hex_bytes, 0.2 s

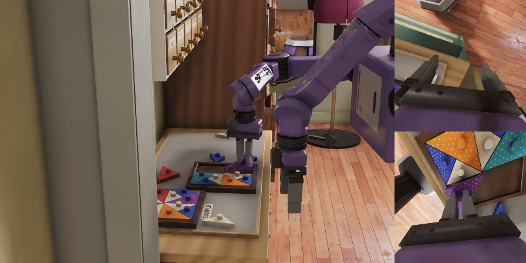R 130 599 1589, 0 100 1, -95 0 31, 15. L 202 542 1186, 0 100 0, 2 0 -100, 94. Base. Camera 666, -1 31 95, 100 2 0

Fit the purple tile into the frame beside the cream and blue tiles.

7FE7F683C800800800DDC800800800800800800000800800800
